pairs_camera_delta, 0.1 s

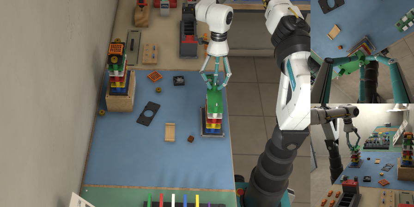R 238 -71 1525, 2 83 56, 95 -19 25, 25, tips 0 -20 199, 16 9 199, -16 9 199. Base. Camera 1283, -2 -65 -76

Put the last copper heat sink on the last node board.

position x=+0 y=+0 z=+0 grip=+5 thumb thumb_x=+0 thumb_y=-1 thumb_z=+0 index index_x=+3 index_y=+2 index_z=+0 middle middle_x=-2 middle_y=+1 middle_z=+0 | base forward=+0 left=+0 turn_left=+0.0
